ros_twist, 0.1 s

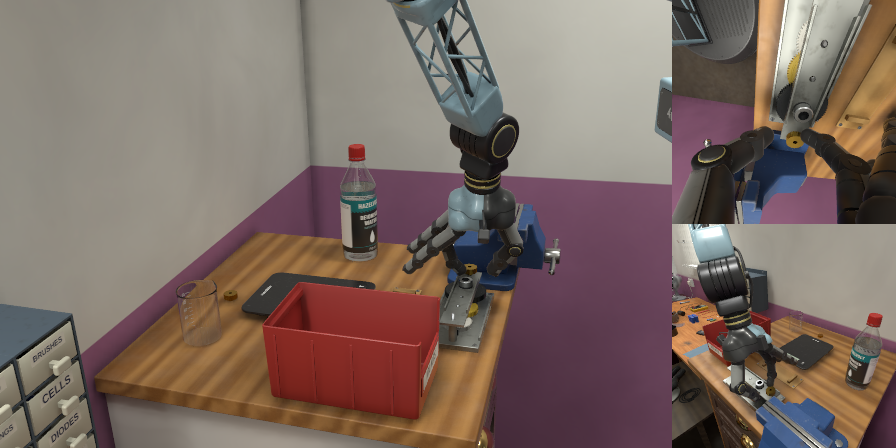R 392 -287 79, -4 -27 -96, 99 -16 1, 36, tips 0 -26 175, 30 124 157, 0 33 180, -30 122 159. Camera 588 924 643, 5 -93 -36, -100 -3 -5

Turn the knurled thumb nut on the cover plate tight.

twist: {linear: {x: -0.020, y: -0.062, z: -0.003}, angular: {x: 0.00, y: 0.00, z: 0.00}}
gripper: {position: 0.023}
thumb: {thumb_x: 0.000, thumb_y: 0.000, thumb_z: 0.000}
index: {index_x: 0.000, index_y: 0.000, index_z: 0.000}
middle: {middle_x: 0.000, middle_y: 0.000, middle_z: 0.000}
ring: {ring_x: 0.000, ring_y: 0.000, ring_z: 0.000}
